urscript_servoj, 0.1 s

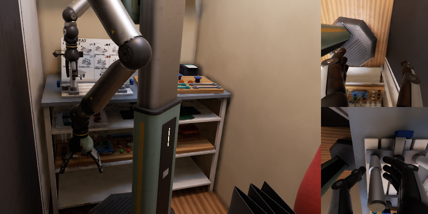R joints 93 12 -132 93 -49 0 -156, 490 -86 918, 1 -1 -100, 83 -56 1, 40, tips 0 -30 144, 23 28 146, 0 28 146, -23 28 147. L joints -49 1 0 97 0 -48 -131, 75 251 671, 0 2 -100, 66 75 1, 126, tips 0 76 145, 23 -74 147, 0 -74 147, -23 -74 147. Torso joints 904. Base. Camera -645 889 1301, 47 -81 -35, -85 -52 6
servoj([1.6219, 0.2097, -2.3066, 1.6217, -0.8477, 0.0045, -2.7149]) # right
rq_move(174) # right
set_thumb([0.000, -0.030, 0.144]) # right
set_index([0.023, 0.028, 0.146]) # right
set_middle([0.000, 0.028, 0.146]) # right
set_ring([-0.023, 0.028, 0.147]) # right
servoj([-0.8539, 0.0243, 0.0050, 1.6896, 0.0042, -0.8376, -2.2848]) # left
rq_move(0) # left
set_thumb([0.000, 0.076, 0.145]) # left
set_index([0.023, -0.074, 0.147]) # left
set_middle([0.000, -0.074, 0.147]) # left
set_ring([-0.023, -0.074, 0.147]) # left
set_torso([0.904])
set_base([0.000, 0.000, 0.0000])

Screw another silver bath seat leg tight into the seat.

servoj([1.6217, 0.2093, -2.3063, 1.6221, -0.8480, 0.0040, -2.7140]) # right
rq_move(188) # right
set_thumb([0.000, -0.025, 0.144]) # right
set_index([0.023, 0.022, 0.146]) # right
set_middle([0.000, 0.023, 0.146]) # right
set_ring([-0.023, 0.022, 0.147]) # right
set_base([0.000, 0.000, 0.0004])
